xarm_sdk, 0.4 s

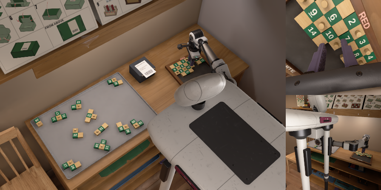R 606 -470 64, 0 0 -100, 90 -44 0, 31. Base. Camera -222 616 1593, 44 -37 -82, -62 -78 3
arm.set_servo_cartesian([606.3, -470.3, 64.5, -179.9, -0.1, 64.1])
arm.set_gripper_position(237)
base.move(0.0, 0.0, 0.0)

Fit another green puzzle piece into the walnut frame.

arm.set_servo_cartesian([623.4, -385.0, 92.6, -180.0, 0.0, 72.6])
base.move(0.0, -0.1, 0.0)
